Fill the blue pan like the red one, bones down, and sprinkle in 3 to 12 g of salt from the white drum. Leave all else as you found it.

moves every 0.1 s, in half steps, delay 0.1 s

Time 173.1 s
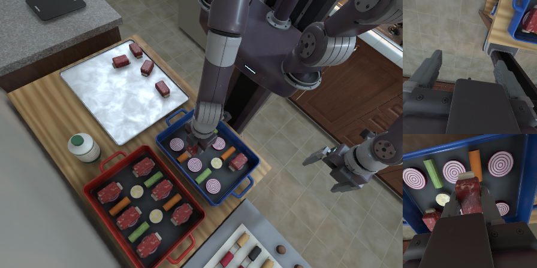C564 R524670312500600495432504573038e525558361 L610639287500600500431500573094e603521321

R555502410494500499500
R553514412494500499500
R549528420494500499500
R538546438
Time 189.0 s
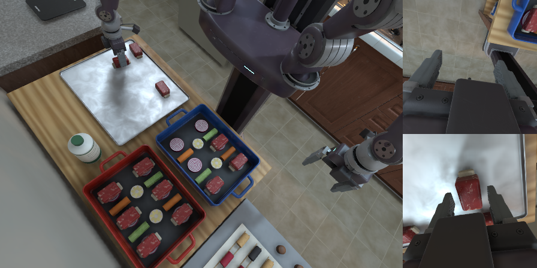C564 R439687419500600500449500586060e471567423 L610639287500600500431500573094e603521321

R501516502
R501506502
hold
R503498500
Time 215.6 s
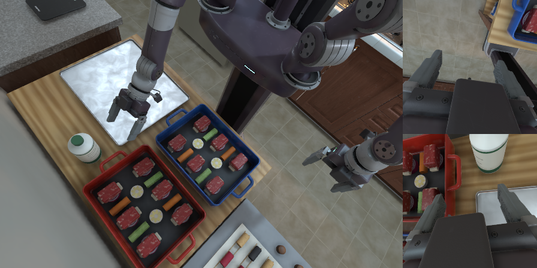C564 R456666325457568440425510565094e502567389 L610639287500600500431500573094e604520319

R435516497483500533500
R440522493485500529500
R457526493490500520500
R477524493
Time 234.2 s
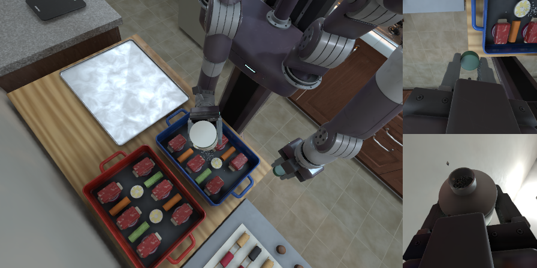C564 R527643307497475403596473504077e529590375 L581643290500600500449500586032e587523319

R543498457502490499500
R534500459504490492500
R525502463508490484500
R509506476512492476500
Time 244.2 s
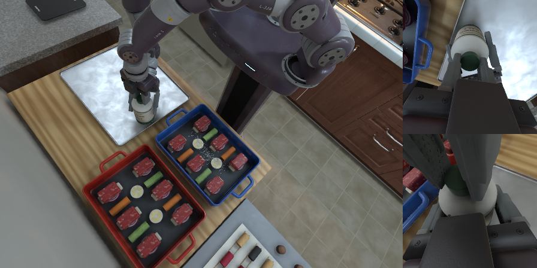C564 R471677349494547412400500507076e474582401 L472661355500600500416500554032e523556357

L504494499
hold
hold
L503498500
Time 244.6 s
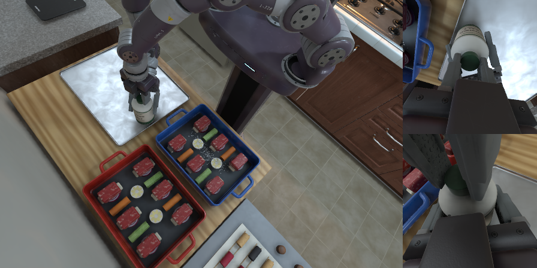C564 R471677349494547412400500507076e474581401 L472660355500600500416500554032e523556357

L503498500500500500518
hold
hold
hold
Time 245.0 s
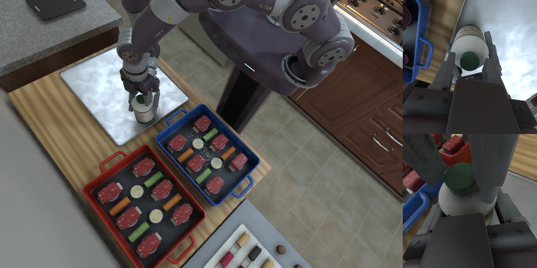C564 R471677349494547412400500506076e474581401 L472660355500600500416500554050e523556357

L503496500
L502486499
R503496500 L504474499
R503484500 L512458496
R500472497 L521446491500502500500
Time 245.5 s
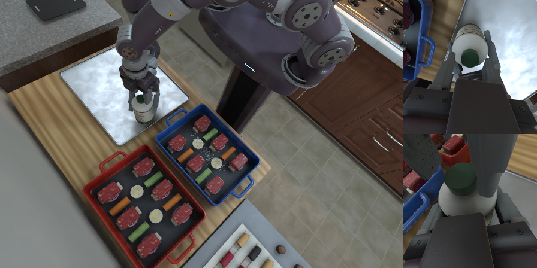C564 R471676349494547412400500507076e474581401 L472657355500600500416500554050e524554357

R488470484500504500500 L547448482500504500500
R467472467500510500500 L574458471500508500500
R446480448500520500500 L588472463500512500500
R429490436501532502500 L593482460502514499500
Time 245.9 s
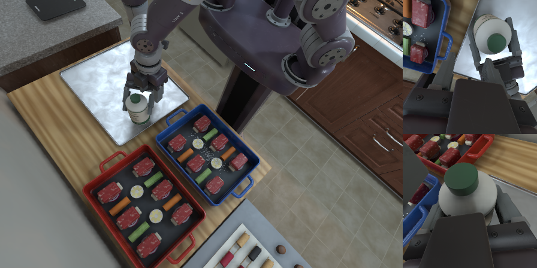C564 R466670344489547412401500512076e475575399 L484647350499600500418499558050e531541355

R421498432501538502500 L595486460500514497500
R419500433501538502500 L597488462499514498500
R416498433501538502500 L598488463499516498500
R419498433501540502500 L595486463499514498500
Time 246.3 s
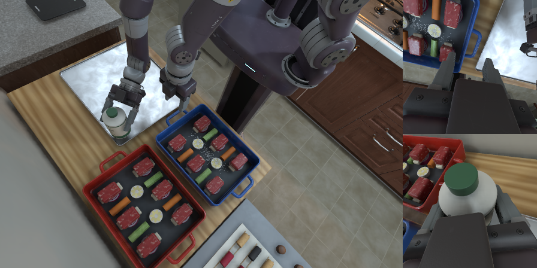C564 R448670328466547418408500538076e479576388 L504644342499600500425499566050e543530350

R419498433501540502500 L597486462499514498500
R420502435501538502500 L598488460500516497500
R436512446502528499500 L597488462500514497500
R453524458502516499500 L597488462499514498500
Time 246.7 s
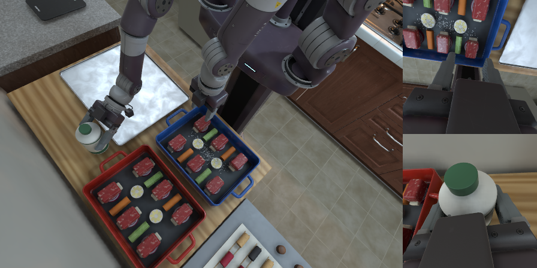C564 R431671313445547430421500562076e483581378 L525641333499600501433499574050e554523346

R476526478 L587488466499512498500
R492524496 L578490471499508498500
R500518503 L559492478
R501512504 L536494488499502498500
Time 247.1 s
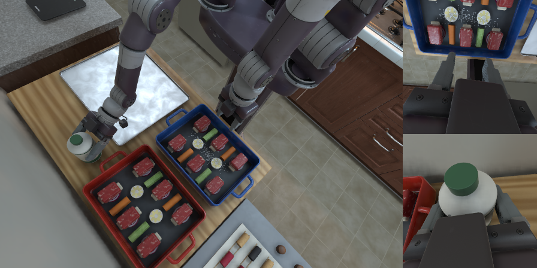C564 R426677308443548433424500565076e483590375 L543639326499600500439499579050e567518342

L518498494
R501502502
R501500502 L501498502
hold
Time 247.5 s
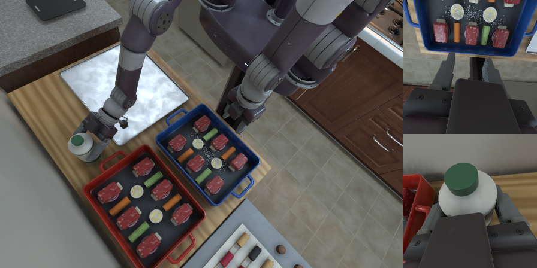C564 R426678308442547433424500565076e483592375 L546639325499600500439499580050e569518341

R501500502500500500518
hold
hold
hold
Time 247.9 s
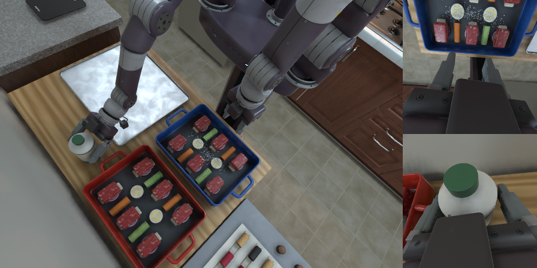C564 R426678308443547433424500565094e483592375 L546639325499600500439500580050e569517342

R502496503
R508494511
R517490519
R531480534
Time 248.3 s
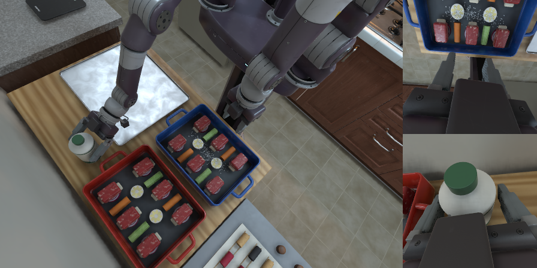C564 R427677310443547433424500565094e483591376 L546639325499600500439500580050e569517342

R544470547
R550456555
R552446556
R546444550
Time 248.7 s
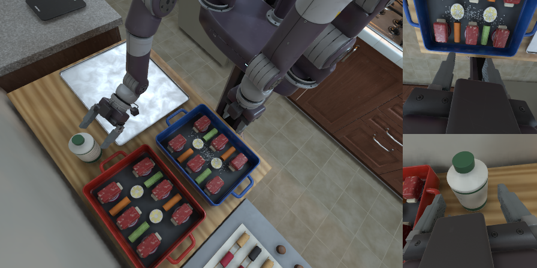C564 R436670320442547433424500565094e485580378 L546639325499600500439500580050e569517342

R538444544
R527458529
R515474516
R506488508
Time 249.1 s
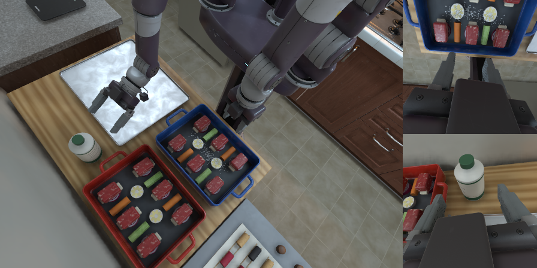C564 R444660329442547433424500565094e489567382 L546639325499600500439500580050e569517342

hold
hold
hold
hold
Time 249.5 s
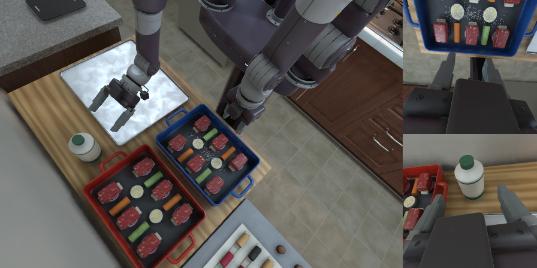C564 R444659329442547433424500565094e489566382 L546639325499600500439500580050e569517342

hold
hold
hold
hold
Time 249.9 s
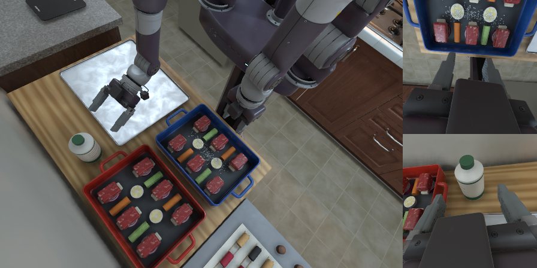C564 R444659329442547433424500565094e489566382 L546639325499600500439500580050e569517342

hold
hold
hold
hold
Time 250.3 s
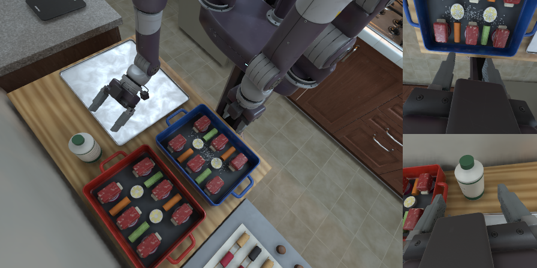C564 R444659329442547433424500565094e489566382 L546639325499600500439500580050e569517342

done
